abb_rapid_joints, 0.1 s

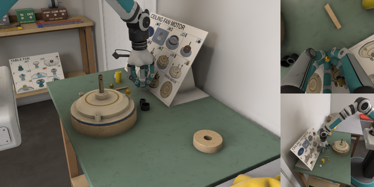R joints -25 47 85 -1 46 25, 628 258 44, 4 0 -100, 100 1 4, 12, tips 0 -13 146, 14 -4 146, 9 12 146, -8 12 146, -13 -5 147. Torso joints 661. Base. Camera 197 -640 511, 38 80 -46, 90 -43 -1
MoveAbsJ [-24.6,47.2,84.9,-1.0,45.6,24.8], vmax, fine, tool0;
g_MoveTo 12.4;
Set_thumb [0.0,-13.4,146.3];
Set_index [13.8,-4.3,146.0];
Set_middle [9.1,11.7,145.7];
Set_ring [-8.4,11.6,146.2];
Set_little [-13.5,-4.6,146.6];
Set_torso [660.9];
Set_base [0.0,0.0,0.0];

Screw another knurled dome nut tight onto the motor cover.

MoveAbsJ [-25.0,45.3,87.5,-1.1,45.2,16.2], vmax, fine, tool0;
g_MoveTo 0.0;
Set_thumb [0.0,-6.7,142.6];
Set_index [4.2,-1.6,140.5];
Set_middle [3.0,4.2,140.6];
Set_ring [-2.3,3.0,140.9];
Set_little [-3.8,-1.2,140.9];
